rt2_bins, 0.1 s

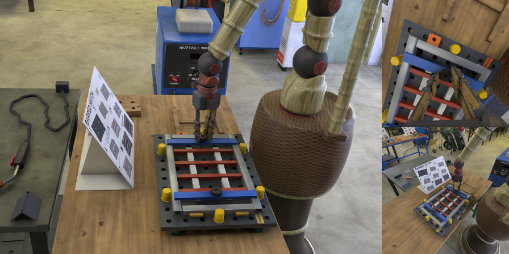R 429 101 108, 0 0 -100, -91 -42 0, 34. Base. Camera 695 1383 933, -14 -84 -52, -99 12 7

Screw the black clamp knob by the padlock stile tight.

0 128 128 128 128 128 86 252 128 128 128
